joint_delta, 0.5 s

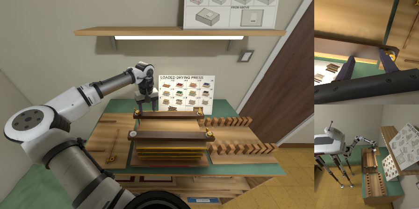R joints -62 106 81 106 -108 -94 -68, 705 52 209, -1 0 -100, -37 93 0, 60. Torso joints 670. Base. Head 0 39. Camera 256 0 612, 78 0 -63, 0 -100 0

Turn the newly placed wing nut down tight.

R474492512452514497501501 T501
